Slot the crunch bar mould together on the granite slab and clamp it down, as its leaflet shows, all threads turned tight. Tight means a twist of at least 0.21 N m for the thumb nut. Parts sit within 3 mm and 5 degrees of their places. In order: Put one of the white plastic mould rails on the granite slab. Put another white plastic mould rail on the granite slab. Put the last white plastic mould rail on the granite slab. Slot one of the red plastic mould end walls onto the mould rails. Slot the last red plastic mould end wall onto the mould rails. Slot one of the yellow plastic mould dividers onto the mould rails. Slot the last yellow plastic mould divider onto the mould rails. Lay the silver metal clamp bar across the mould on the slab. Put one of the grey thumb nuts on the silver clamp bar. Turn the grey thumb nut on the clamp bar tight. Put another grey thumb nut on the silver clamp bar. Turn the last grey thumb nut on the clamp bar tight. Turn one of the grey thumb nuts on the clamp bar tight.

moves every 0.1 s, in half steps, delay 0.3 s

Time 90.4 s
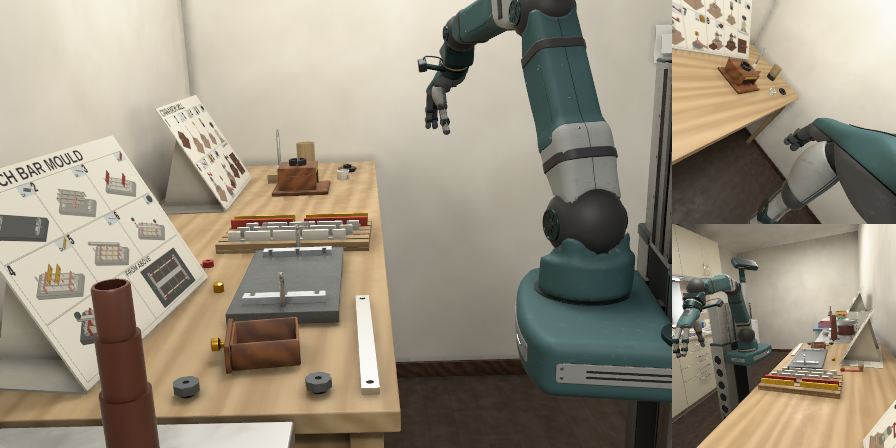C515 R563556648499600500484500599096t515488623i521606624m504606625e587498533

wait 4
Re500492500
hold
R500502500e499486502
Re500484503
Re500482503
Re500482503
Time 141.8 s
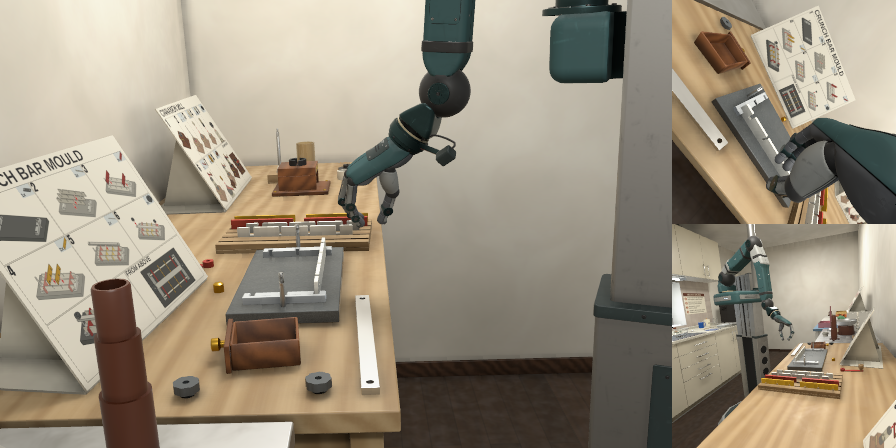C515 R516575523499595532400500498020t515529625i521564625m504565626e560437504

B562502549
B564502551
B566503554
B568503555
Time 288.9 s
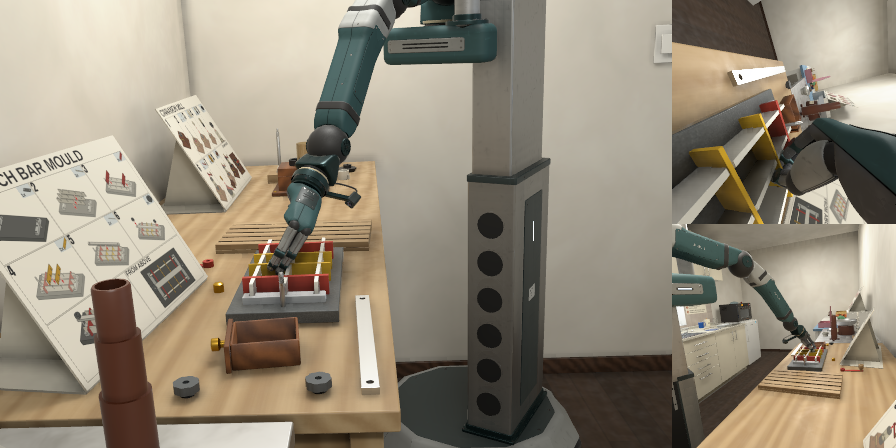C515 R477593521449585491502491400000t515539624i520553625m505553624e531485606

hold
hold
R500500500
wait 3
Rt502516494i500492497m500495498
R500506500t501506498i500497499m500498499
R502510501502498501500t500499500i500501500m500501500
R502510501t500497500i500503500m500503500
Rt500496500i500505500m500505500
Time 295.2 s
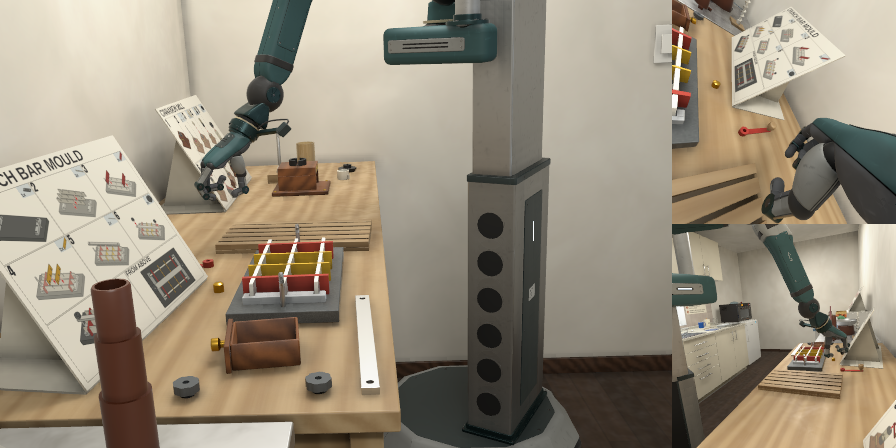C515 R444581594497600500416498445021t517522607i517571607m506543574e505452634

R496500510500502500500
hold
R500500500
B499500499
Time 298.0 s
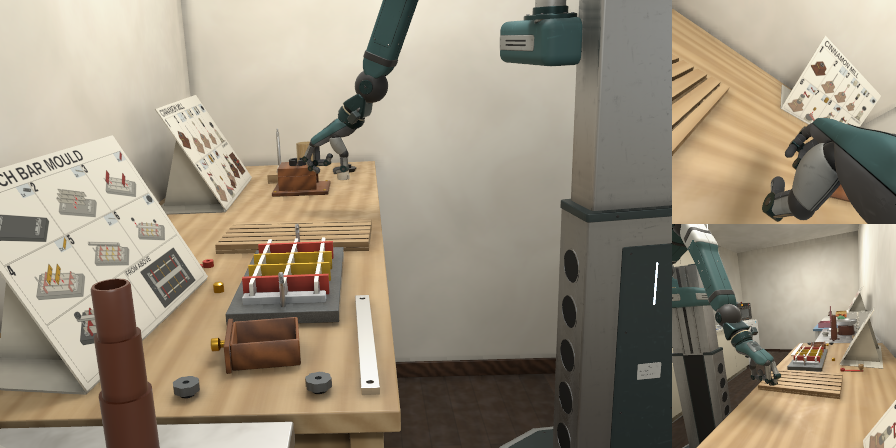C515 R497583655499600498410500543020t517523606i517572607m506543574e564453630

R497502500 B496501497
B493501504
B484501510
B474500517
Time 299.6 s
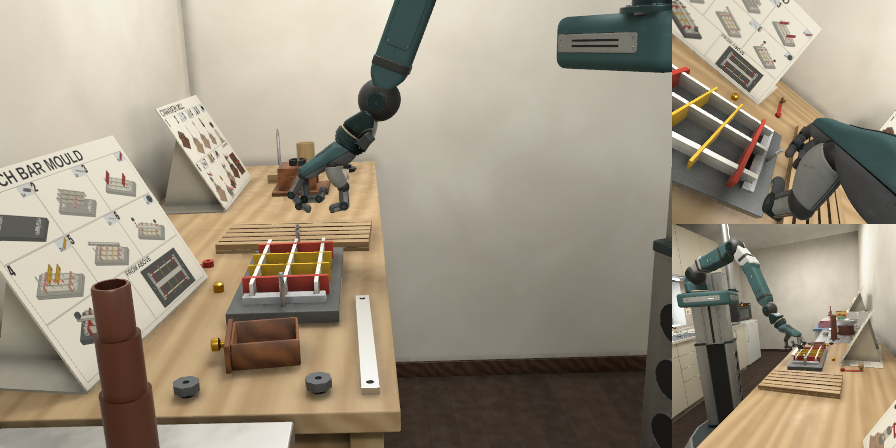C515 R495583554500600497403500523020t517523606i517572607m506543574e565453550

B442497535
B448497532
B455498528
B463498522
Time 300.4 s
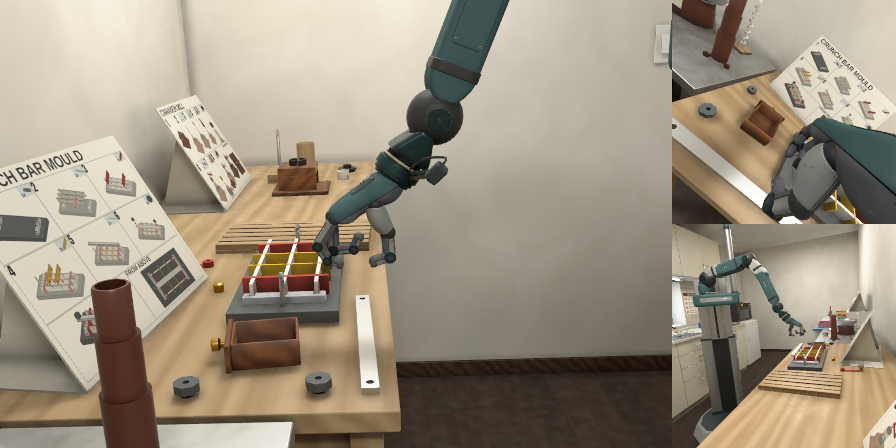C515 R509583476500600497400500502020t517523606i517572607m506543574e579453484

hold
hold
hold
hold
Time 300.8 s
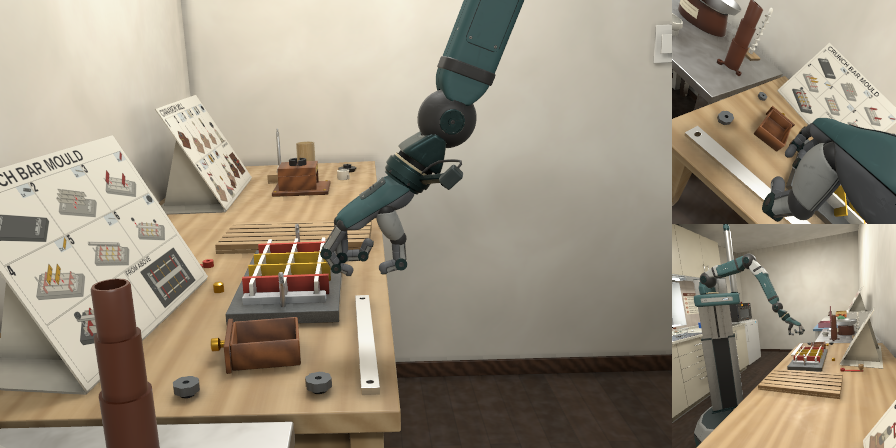C515 R511583471500600497400500500020t517523606i517572607m506543574e582453477

hold
hold
R499516502
R497534500
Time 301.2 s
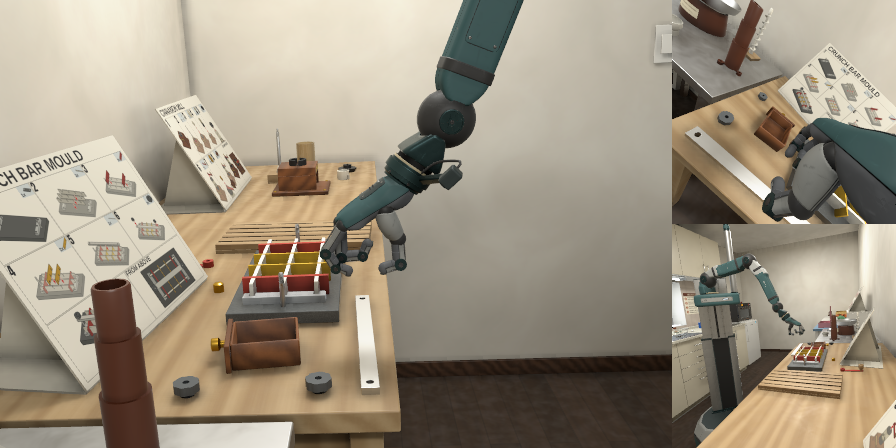C515 R511583470500600497400500500020t517523606i517572607m506543574e582453477

R496552502
R497564503
R499554502
R499536502
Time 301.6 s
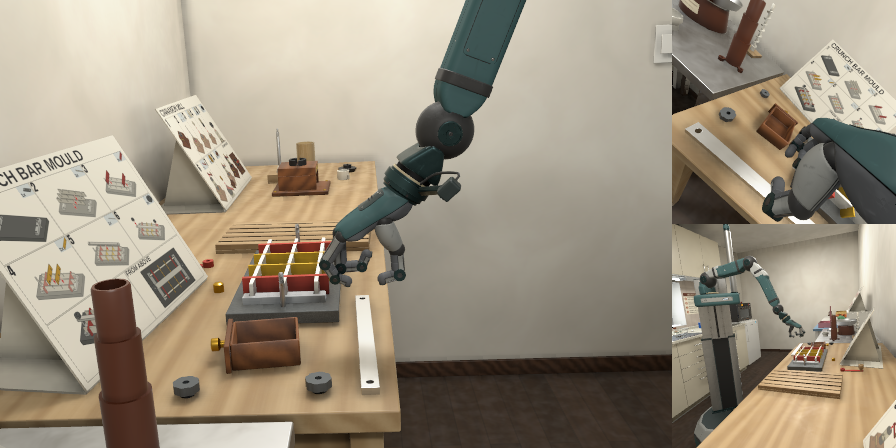C515 R511588470500600497400500500020t517523606i517572607m506543574e581456477

R500516503499502502500
hold
R502500501
hold
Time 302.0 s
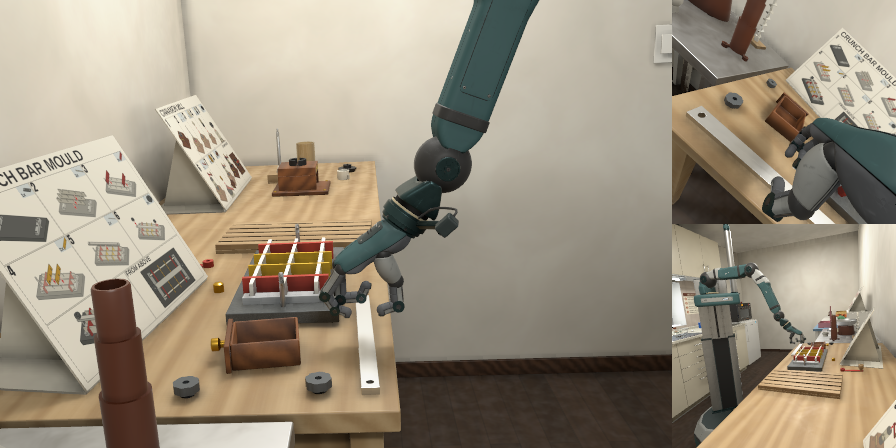C515 R510598471500600497400500500020t517523606i517572607m506544574e580467477

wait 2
R500502500
R500508503
R502516504
R502522504
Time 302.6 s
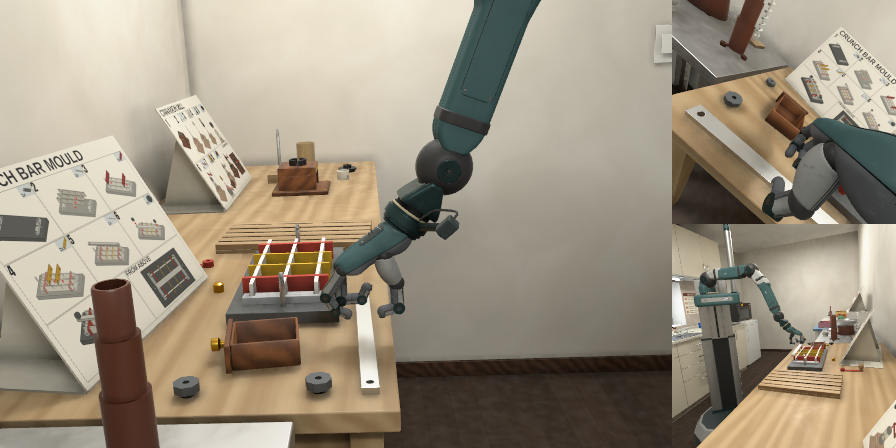C515 R511598471500600497400500501020t517523606i517572607m506544574e580468477

R500526503
R499526502
R500522500
R501514498
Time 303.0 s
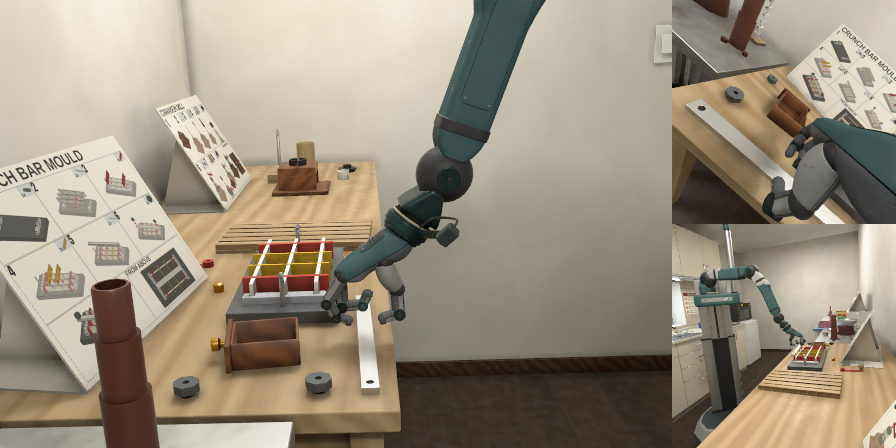C515 R511602472500600497400500501020t517523606i517572607m506544574e579471478

R500506500
hold
hold
hold
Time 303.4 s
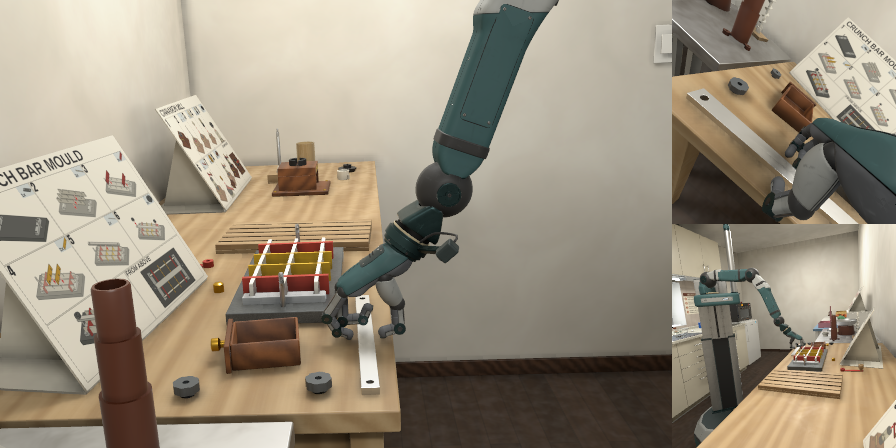C515 R511607471500600497400500501020t517523606i517572607m506544574e579475478

hold
hold
R502500501
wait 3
R500500500
hold
hold
R500502500
R502502501
R502500501
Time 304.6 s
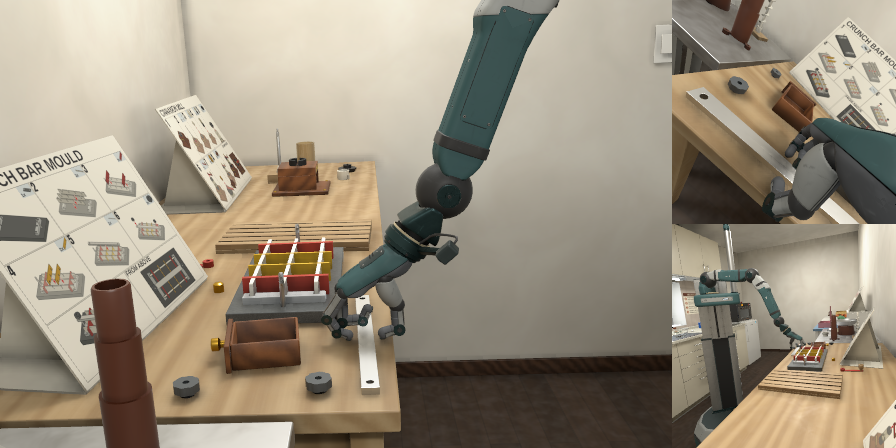C515 R511607472500600497400500501020t517523606i517572607m506544574e579476478

hold
hold
Rt500505500i500496500
hold
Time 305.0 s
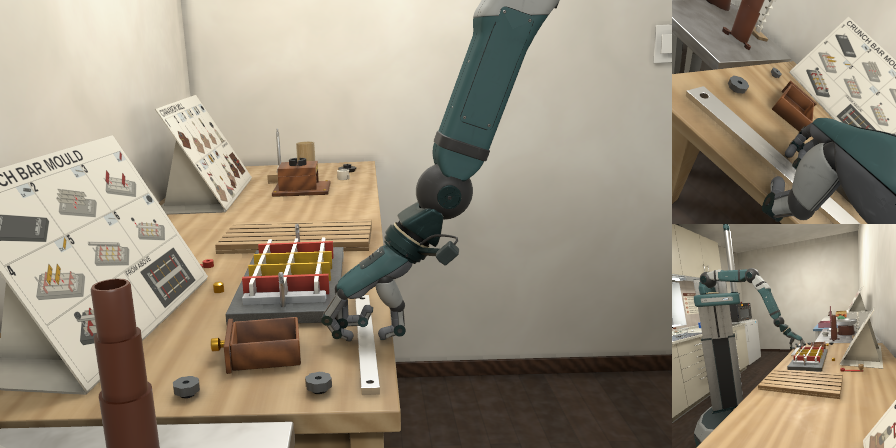C515 R511607472500600497400500501020t517523606i517572607m506544574e579476478

Ri500496500
Ri500496500
Ri500496500
Rt501501500i501496500
Rt501502500i501495500
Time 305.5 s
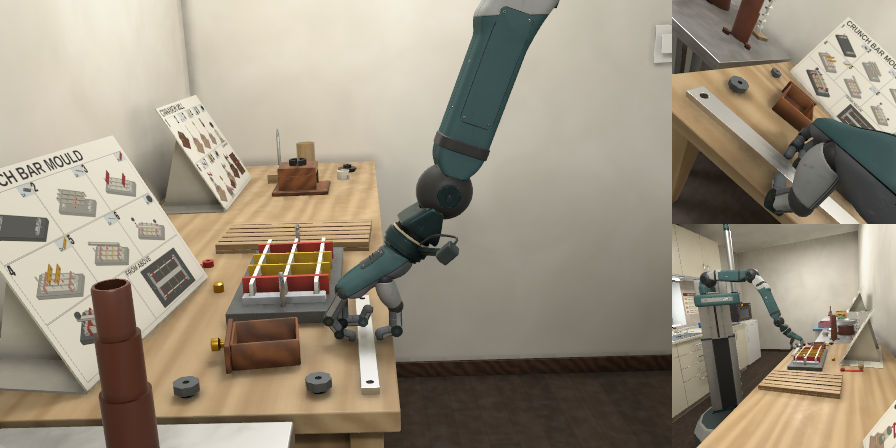C515 R511607472500600497400500501013t517527606i517568607m506543574e579476478

Rt501503500i500500501
Rt500504500i499501500
Rt500502499i500497499m500500499
R500502500t500505497i501492496m500500497
Rt500507496i502489495
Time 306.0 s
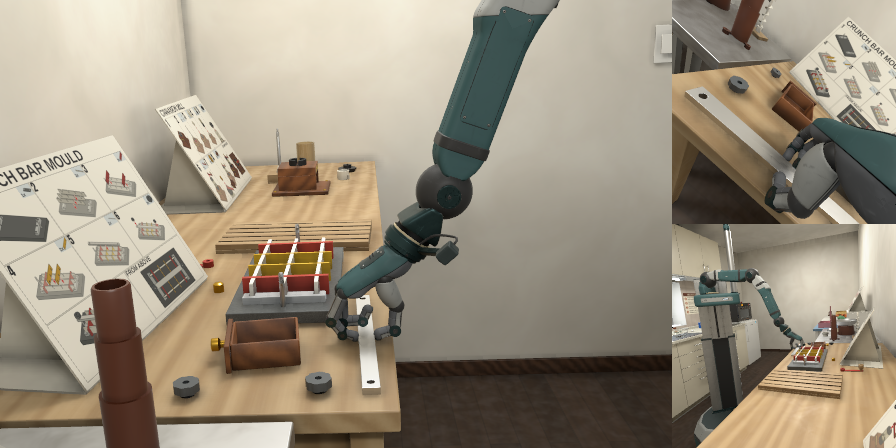C515 R511607472500600497400500501009t518529607i518564608m506543574e579476478

R500502500m500500497
R500504500t501509497i502490496m500500497
R501504498m500500497
Rm500500497
Rt501509496m500500497
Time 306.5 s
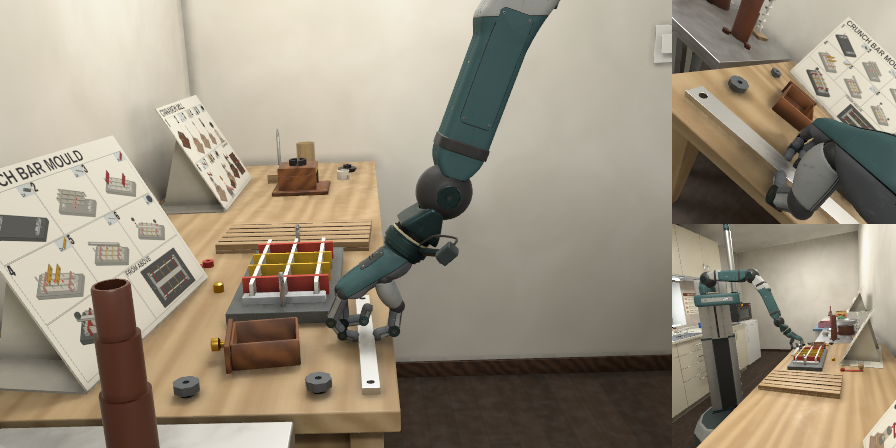C515 R510607472500600497400500501008t518530606i518563607m506544571e579476478

hold
Rm500500497
hold
R500502500
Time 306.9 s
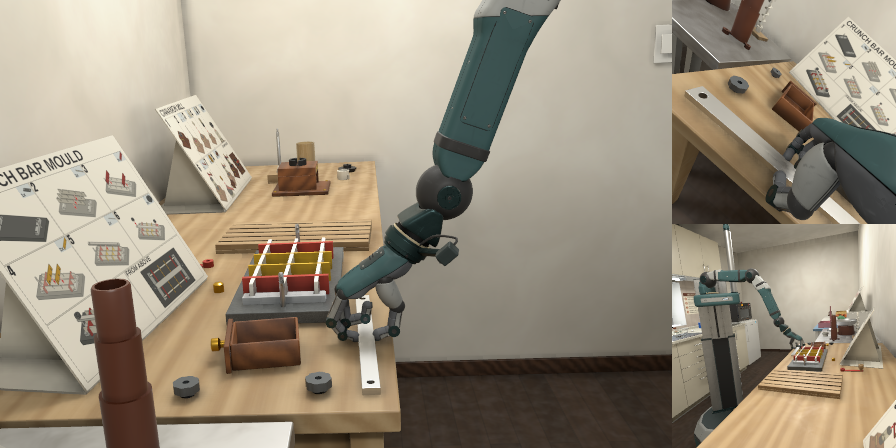C515 R511607472500600497400500501008t518530606i518563608m506544567e579476478

Rm500501498
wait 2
R500498500 B500500500
R502492501
R502478501
R500460500
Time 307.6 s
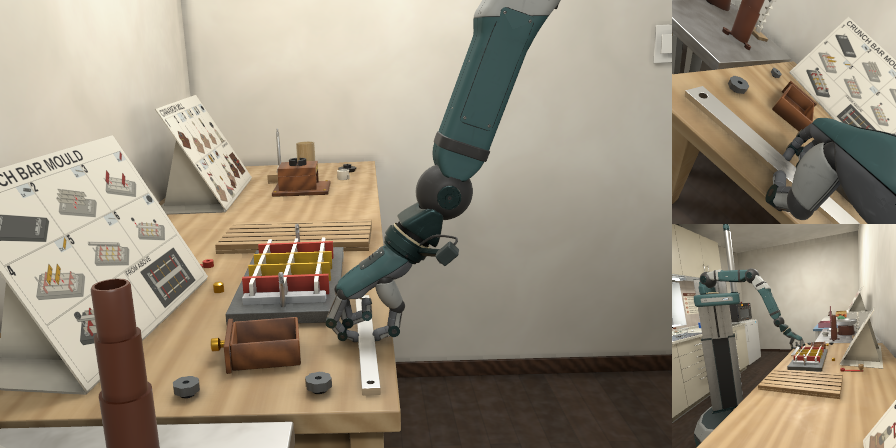C515 R510607472500600497400500501008t518530606i518563608m506545563e579476478

R500438500
R499420502
R493410502501498498500
R486408504503496500500
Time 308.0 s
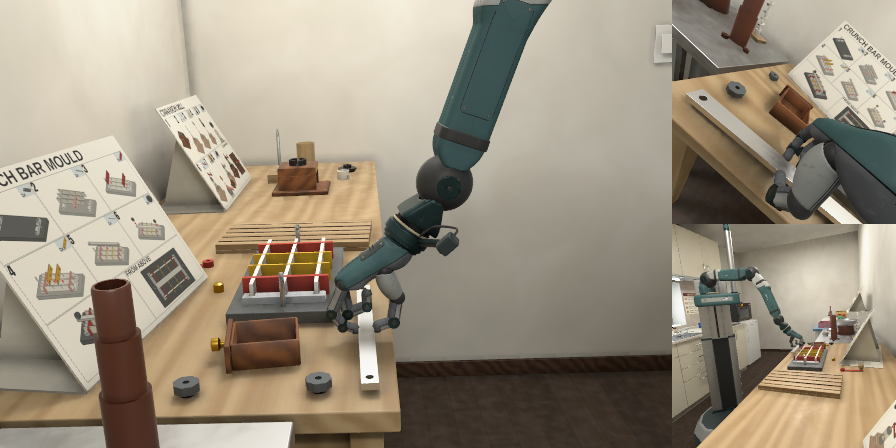C515 R511603472500600497400500501008t518530606i518563608m506545563e579471478

R475412507506494500500
R467420511506494500500
R470440510506494500500
R479462506
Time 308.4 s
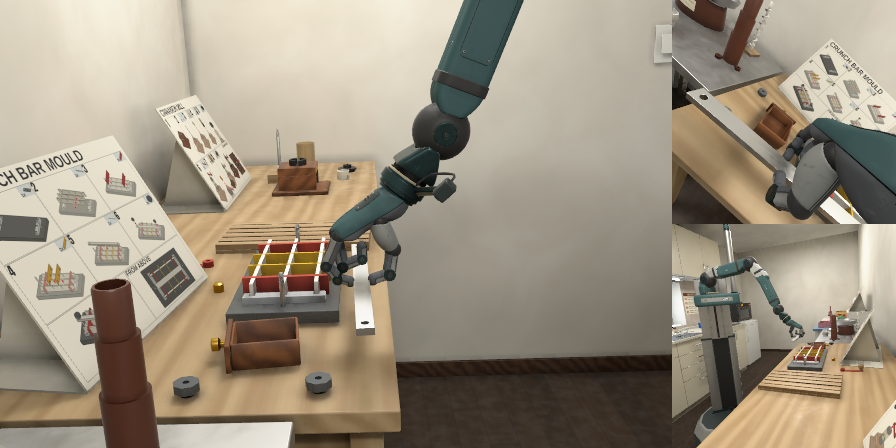C515 R509584472499600498400499500008t518530606i518563608m506545563e581455478

R490480502
hold
hold
hold
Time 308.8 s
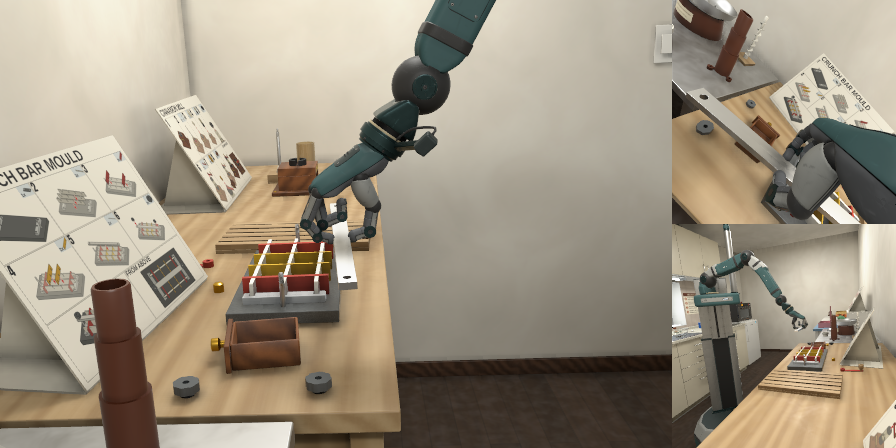C515 R503571474500600502400500496008t518530606i518563608m506545563e584447479

hold
B503500500
B513500498
Rt500509496i502489494 B526500498
R496502507 B539500502
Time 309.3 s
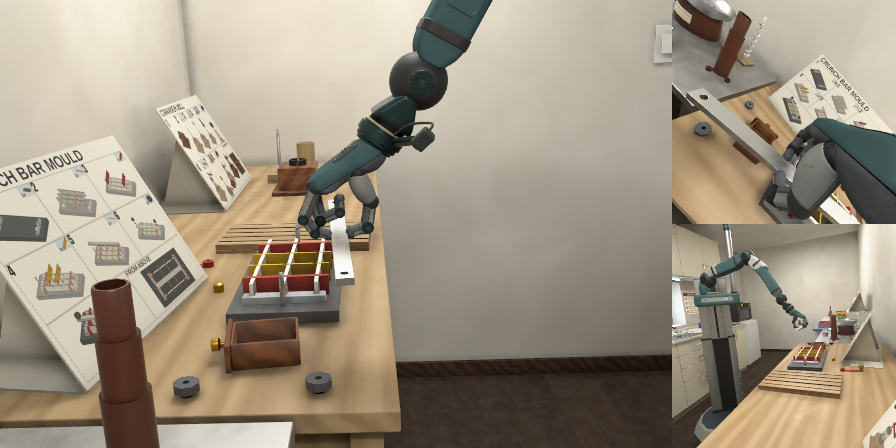C515 R503570474500600502400500496008t518530606i518563608m506545563e584447479

B549501502
B556501500
B560501498
B560501496
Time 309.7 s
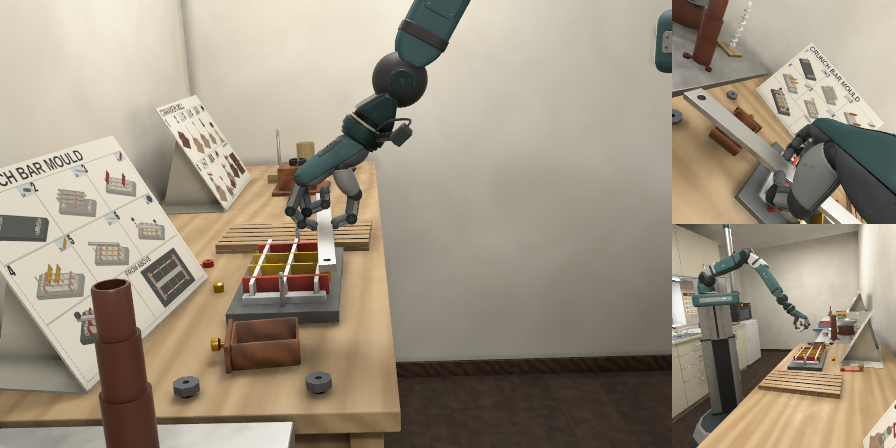C515 R496570490500600502400500498008t518530607i519563608m506545563e579447490

B557501495
B550501495
B540501496
B528501497
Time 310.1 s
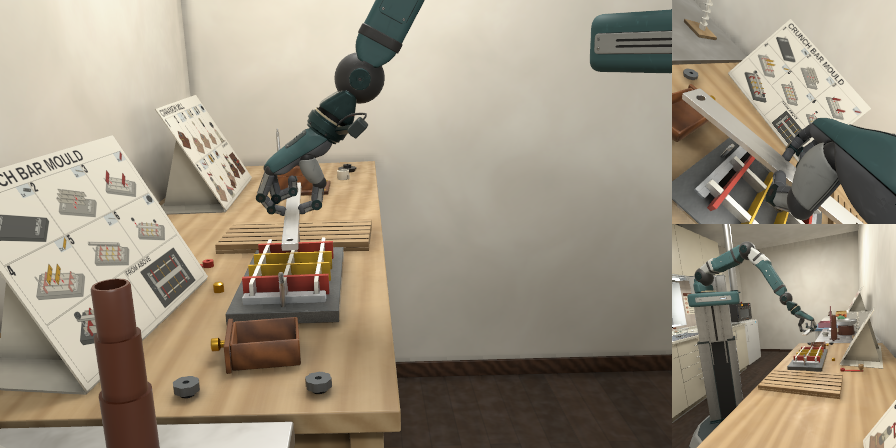C515 R483571515500600502400500500008t518530607i519563608m506545563e566447514

B514501497
hold
hold
hold
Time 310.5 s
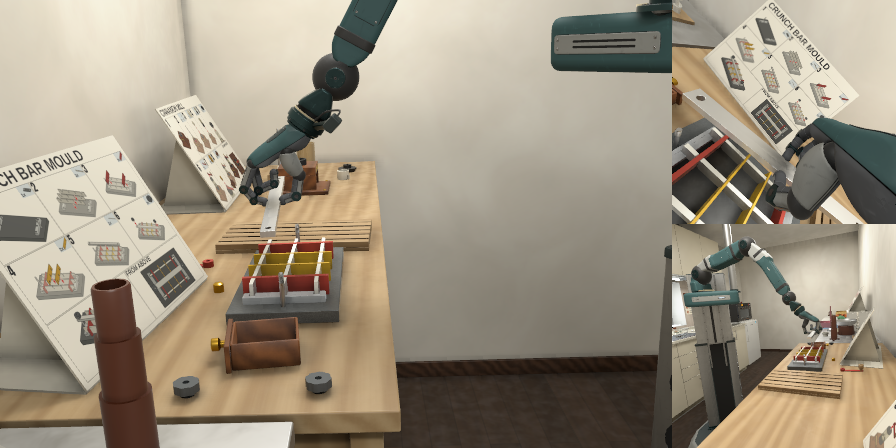C515 R476571530500600502400500501008t518530607i519563608m506545563e558447530

hold
hold
hold
hold
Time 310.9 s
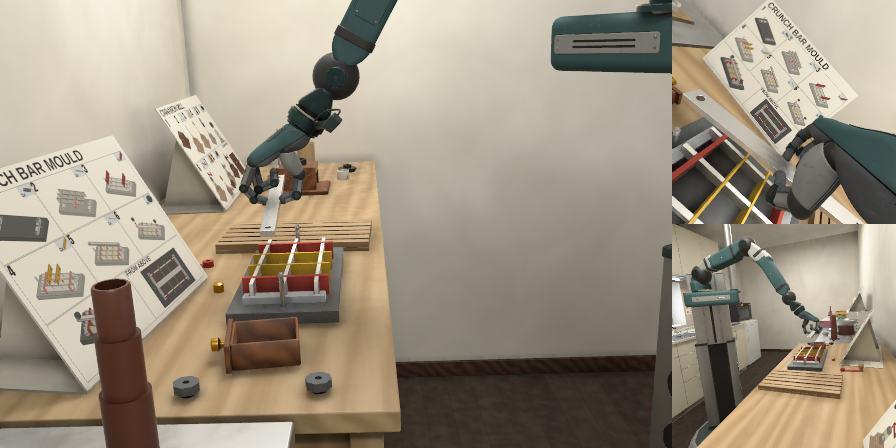C515 R476570531500600502400500501008t518530607i519563608m506545563e557447531

hold
R502500501 B500500500
R507510498499502502500
R515524495
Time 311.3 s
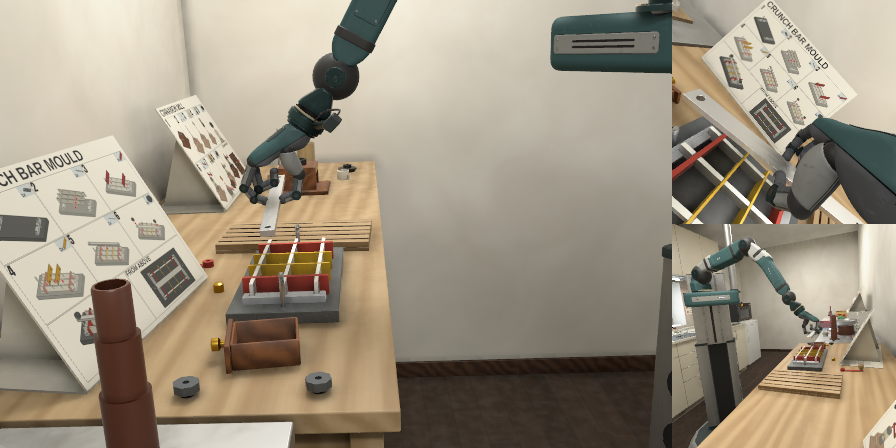C515 R476570531500600502400500501008t518530607i519563608m506545563e557447531

R521540492496504502500
R525550490495506503500
R519548493496504502500
R511538496
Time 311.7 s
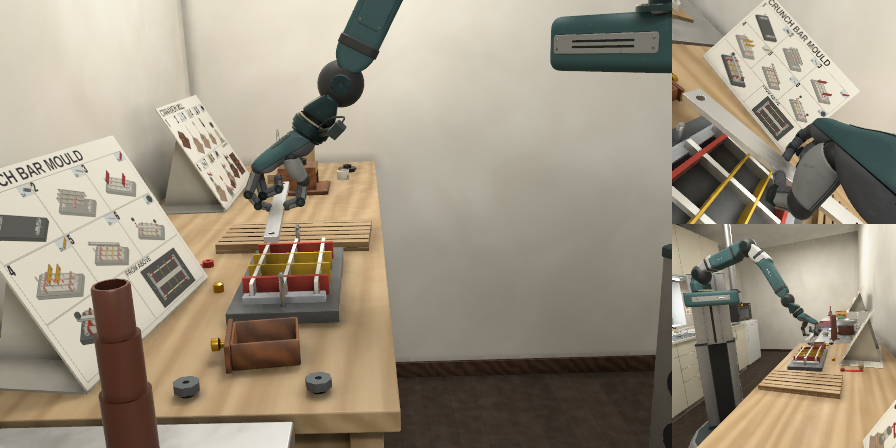C515 R478574530499600501400499502008t518530607i519563608m506545563e557448531

R504524498
R500512500
R500506500
hold
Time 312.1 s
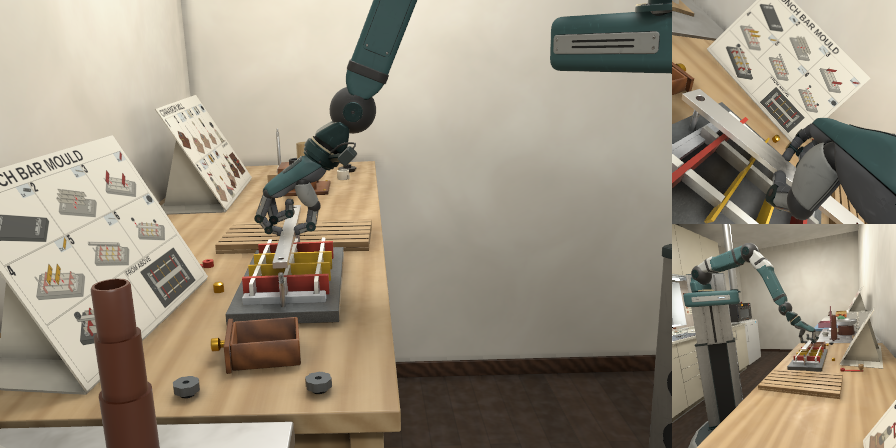C515 R482584529498600499400498505008t518530607i519563608m506545563e555455531

hold
hold
hold
R502500501
R502502501498502499500
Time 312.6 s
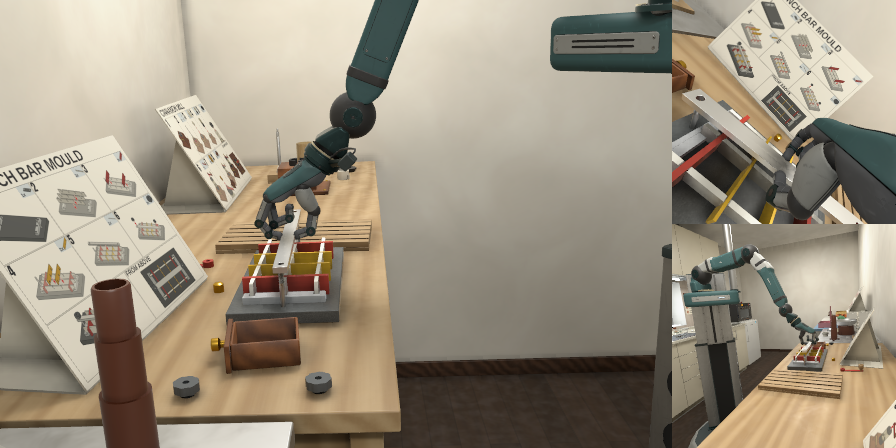C515 R481585529498600499400498505008t518530607i519563608m506545563e555457531

R500506500
R500510500
R500510500
R500508500
R503506500
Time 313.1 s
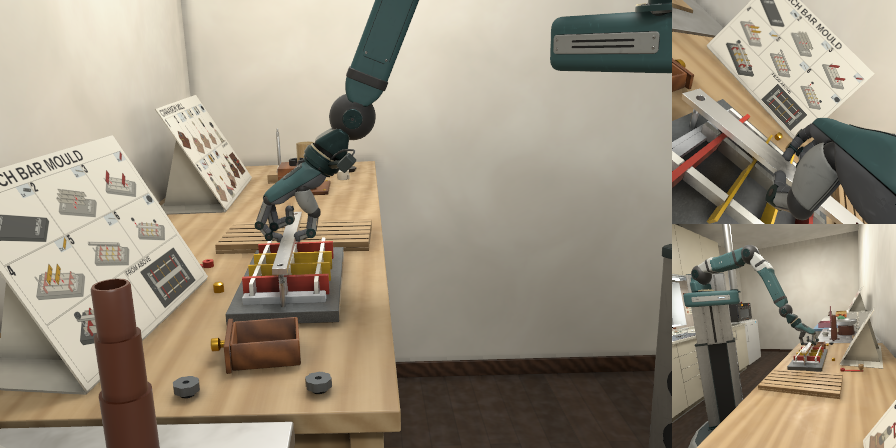C515 R481587529499600498400499506008t518530607i519563608m506545563e554457531

hold
R503502500
hold
R502502501
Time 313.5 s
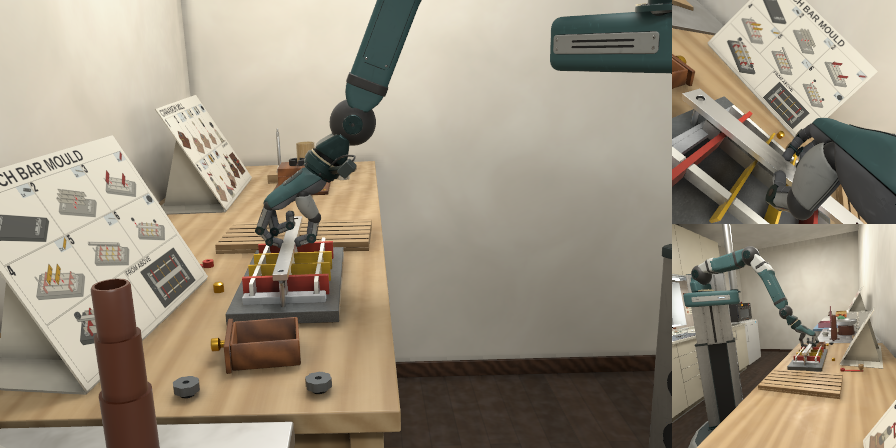C515 R482589529499600498400499506008t518530607i519563608m506545563e554459531

hold
R500502500
hold
R500502500
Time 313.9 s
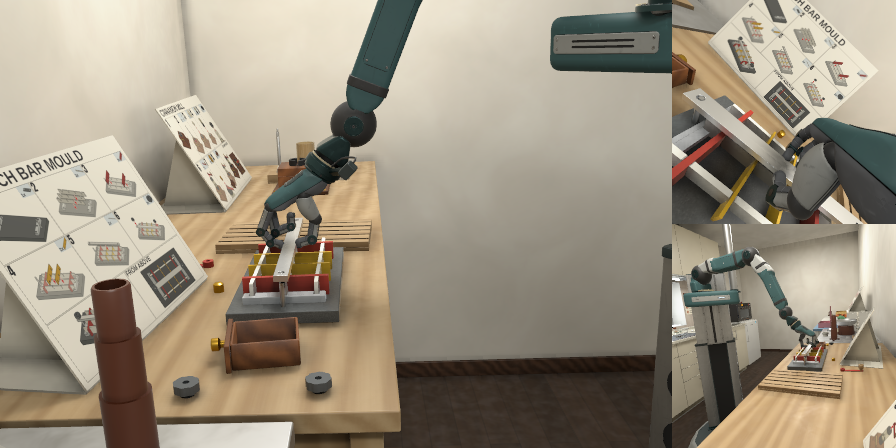C515 R482589529499600498400499506008t518530607i519563608m506545563e554460531

R500504500
R500506500
R500506500
R500506500
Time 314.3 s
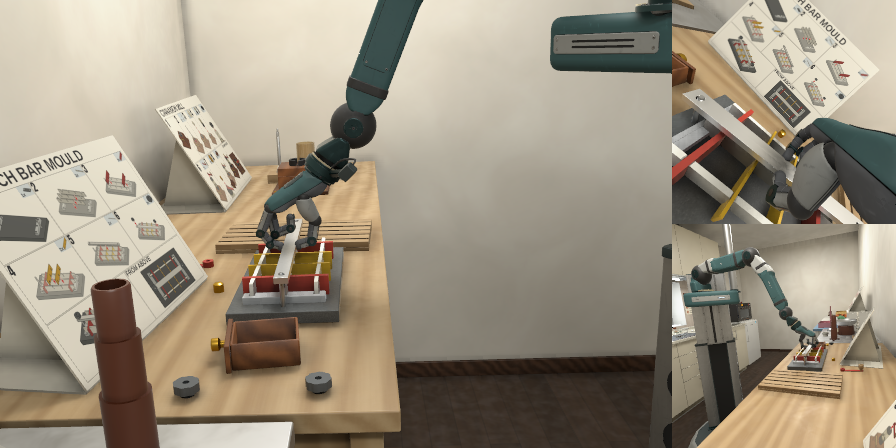C515 R482590529499600498400499506008t518530607i519563608m506545563e554461531

R502506501
R503506500
R501508498
R500508500
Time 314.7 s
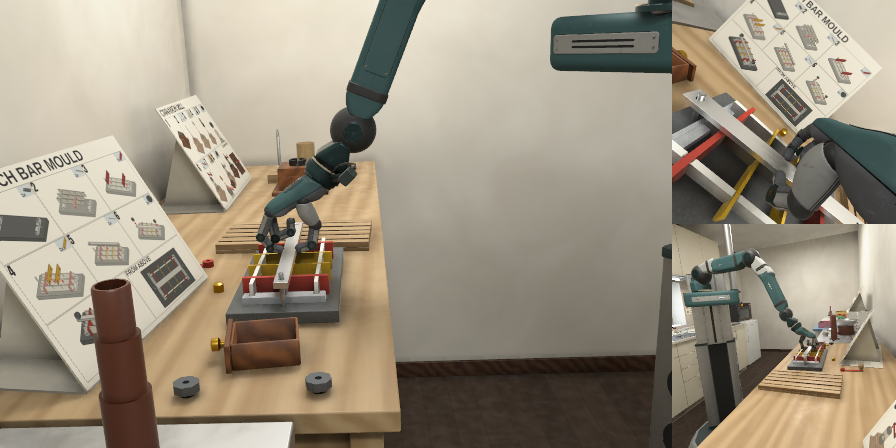C515 R482592529499600498400499506008t518530607i519563608m506545563e554462531

R500506500
hold
R502504501
hold
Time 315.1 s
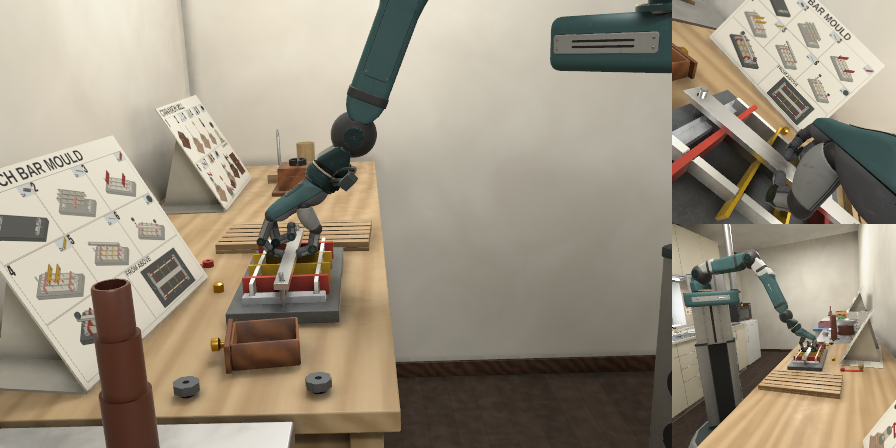C515 R482594529499600498400499506008t518530606i519563608m506545563e553464531

hold
hold
R500500500
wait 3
R500498500
hold
hold
Rt501509496
R500500500t501506498i501492496
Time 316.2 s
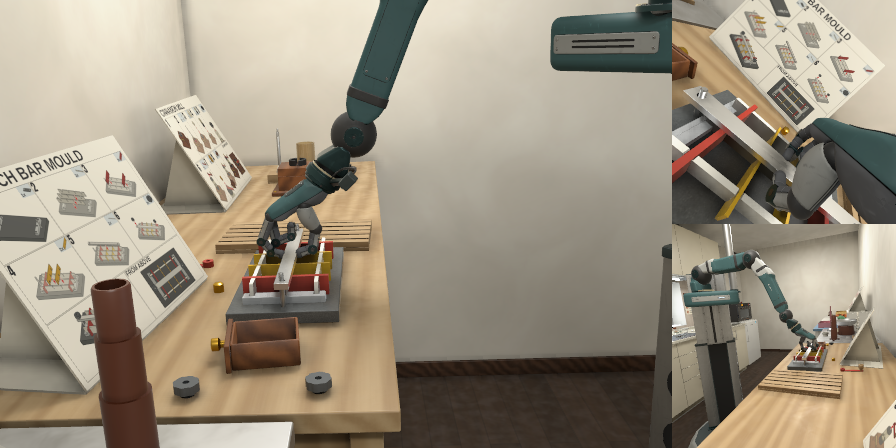C515 R482594529499600498400499506008t518530606i519563608m506545563e553464531

R502502501t500502499i500498499
R502504501t500499500i500501500
Rt500496501i500503500
Rt499494501i499506500m500500501
Rt499491501i499510500m500499505
Ri498507499m500500506
R500498500t499497499m500500506
